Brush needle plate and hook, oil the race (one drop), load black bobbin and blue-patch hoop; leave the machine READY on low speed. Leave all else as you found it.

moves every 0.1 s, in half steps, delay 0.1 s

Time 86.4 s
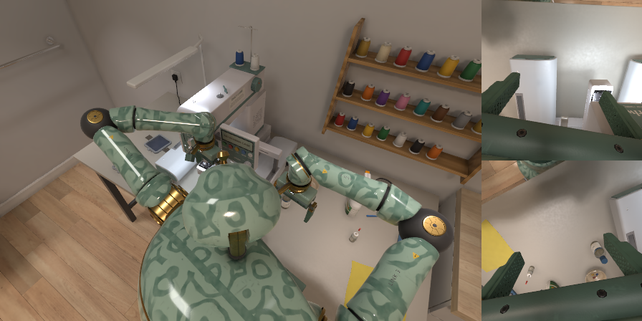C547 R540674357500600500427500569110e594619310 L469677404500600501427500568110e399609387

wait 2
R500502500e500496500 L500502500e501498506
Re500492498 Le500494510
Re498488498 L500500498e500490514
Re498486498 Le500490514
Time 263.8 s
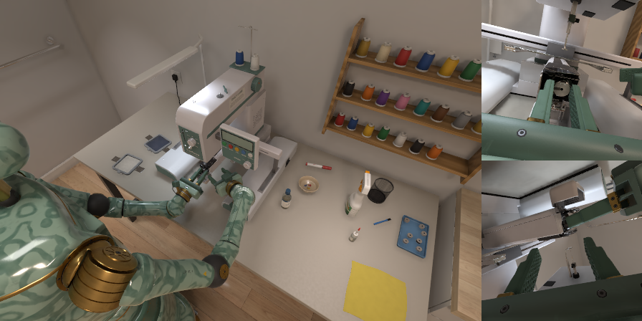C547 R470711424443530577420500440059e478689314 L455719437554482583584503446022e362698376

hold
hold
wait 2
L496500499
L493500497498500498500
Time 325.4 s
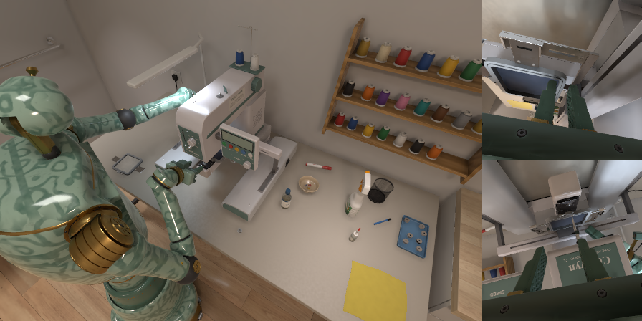C547 R457687414537549579412492546044e456701315 L458703484550581470553500585016e366668469

R590474464540514508500e546470394 L409482512492498485500
R593472461541514506500e534468395 L411478477486498472509
R593472461542514508500e514474407 L434472437478496461500
R593474459542514508500e496480420 L455468408472496452508
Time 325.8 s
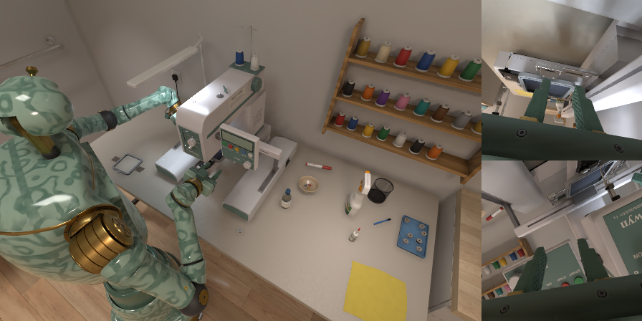C547 R478681406543525586418471550044e464695293 L440698480565567464550498586032e341674469

R595476459542514508500e484490436 L465468394469496446500
R589478462540514508500e473500456 L467466394469496446504
R568482469531512505500e472508476 L466464396469494446500
R545488479521508503500 L466464398471494446500
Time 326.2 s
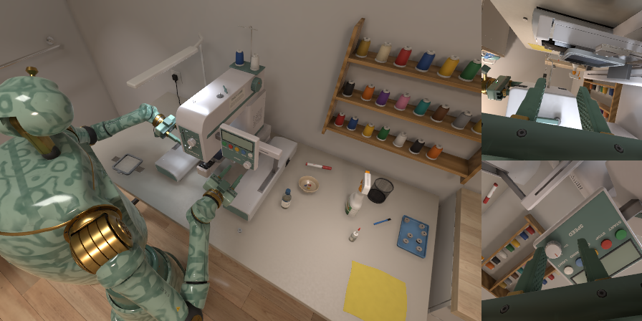C547 R496677398551504586425453546044e460694282 L433691457585528456546497589044e320687453

R524494488510506502500 L464466398471496444500
L462464401471496444500
L461464403469496446500
L462468409472496450500
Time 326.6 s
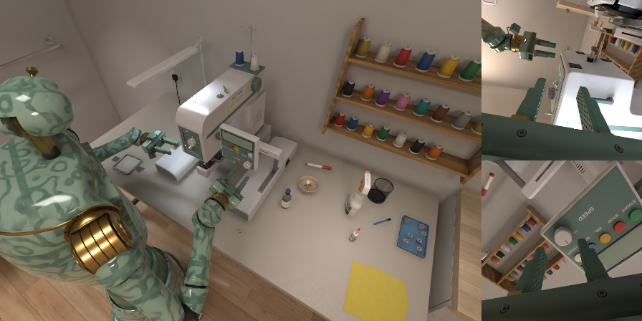C547 R500676397553500585426450546044e458695282 L425684434589483458542498591044e313702422

L469474428477496459500
L478480451485496470500
L488490474491498483500
hold
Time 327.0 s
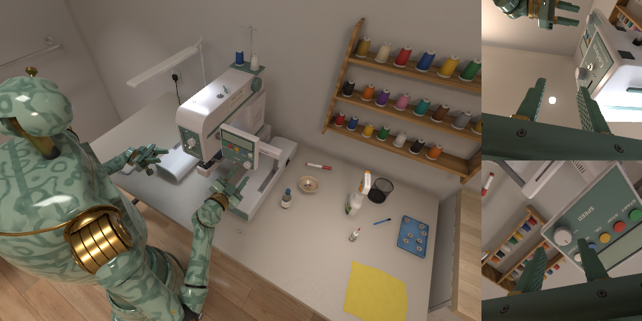C547 R500676397553500585426450546044e458695282 L420680422583458464539500592044e314704401

hold
hold
hold
R506498513502500500497
